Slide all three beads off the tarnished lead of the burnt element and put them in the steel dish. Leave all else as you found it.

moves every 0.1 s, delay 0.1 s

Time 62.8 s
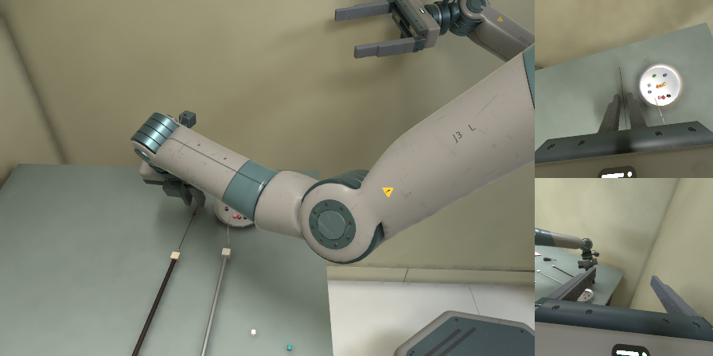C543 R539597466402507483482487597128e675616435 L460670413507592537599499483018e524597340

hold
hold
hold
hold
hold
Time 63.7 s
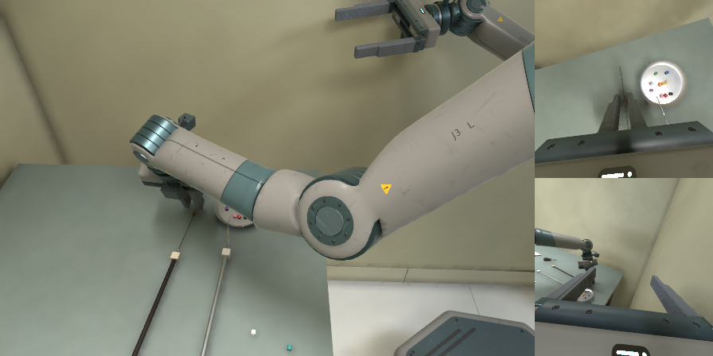C543 R539597466402507483482487597128e675616435 L459671413507593537598500483018e524596340

hold
hold
hold
hold
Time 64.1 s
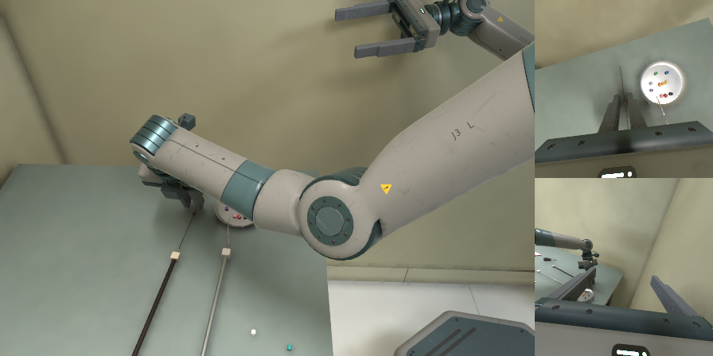C543 R539597466402507483482487597128e675616435 L459671413507593537598500483018e524596340

hold
hold
hold
hold
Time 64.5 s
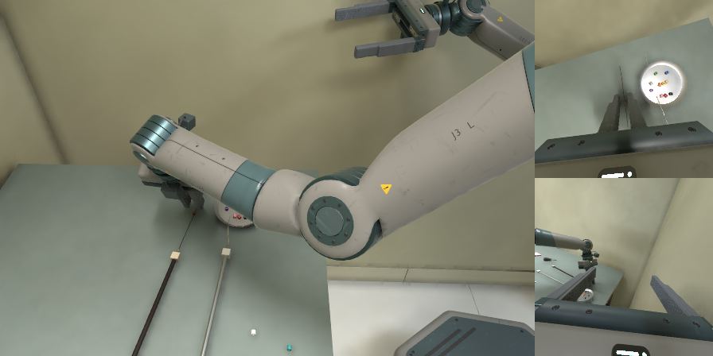C543 R539597466402507483482487597128e675616435 L459671413507593537598500483018e524596340

hold
hold
hold
hold
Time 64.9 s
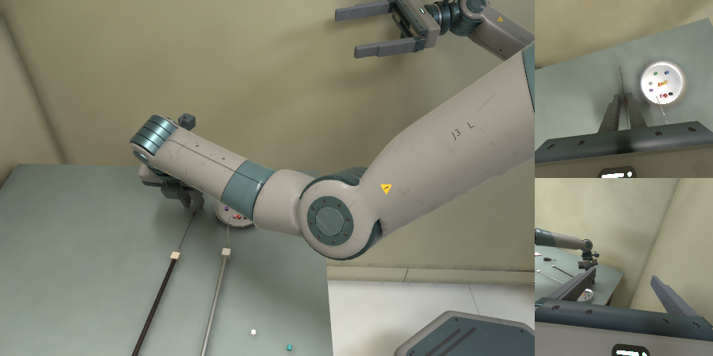C543 R539597466402507483482487597128e675616435 L459671413507593537598500483018e524596340

hold
hold
hold
hold
hold
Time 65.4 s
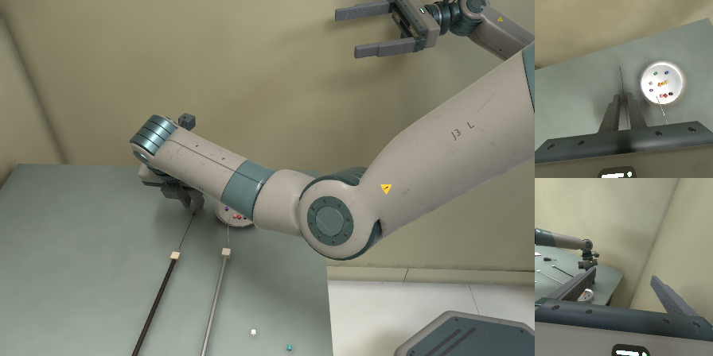C543 R539597466402507483482487597128e675616435 L459671413507593537598500483018e524596340

hold
hold
hold
hold
